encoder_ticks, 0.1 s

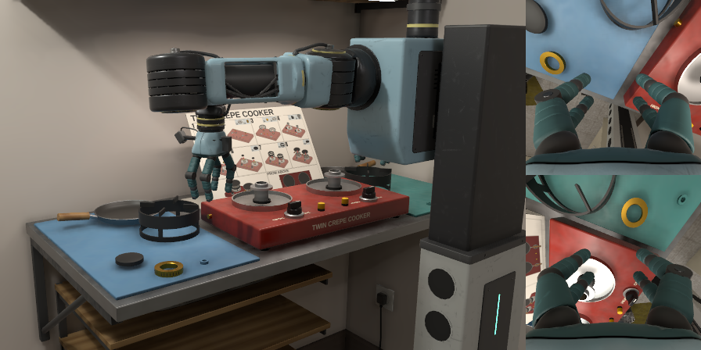R joints 63 70 -67 123 -99 92 31, 397 -266 143, 0 0 -100, -94 -34 0, 60, tips 19 -38 131, 19 38 131, -19 38 131, -19 -37 131. L joints 95 84 -102 131 -94 84 -18, 357 302 145, 0 -1 -100, 42 -91 1, 59, tips 19 37 131, 19 -38 131, -19 -38 131, -19 38 131. Torso joints 713. Base. Camera -664 938 464, 77 -59 -23, -60 -80 1
2761,2844,1284,3445,919,3096,2399,60,19,-38,131,19,38,131,-19,38,131,-19,-37,131,3129,3004,884,3539,974,2999,1842,59,19,37,131,19,-38,131,-19,-38,131,-19,38,131,713,0,0,2048

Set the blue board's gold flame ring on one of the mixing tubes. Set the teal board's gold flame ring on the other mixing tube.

2722,2944,1277,3456,920,3030,2243,60,19,-38,131,19,38,131,-19,38,131,-19,-38,131,3109,3161,885,3542,952,2998,1710,59,19,38,131,19,-38,131,-19,-38,131,-19,38,131,712,0,0,2048
